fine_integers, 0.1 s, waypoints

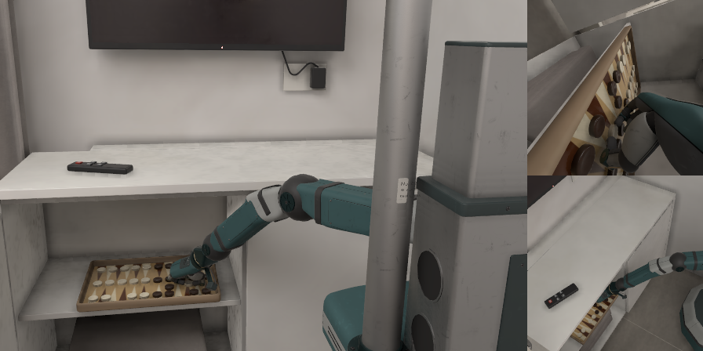R 737 414 386, 57 -19 -80, 32 95 0, 12, tips 16 26 107, 18 63 107, 6 44 66. Camera -657 448 1091, 95 -17 -26, -17 -98 1
73691,41367,38629,4014,24662,-1391,1247,1648,2615,10665,1776,6330,10733,627,4395,6641

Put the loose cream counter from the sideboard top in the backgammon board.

73684,41408,38758,4019,24670,-1369,1790,1589,2158,10674,1727,6821,10719,628,4446,6624
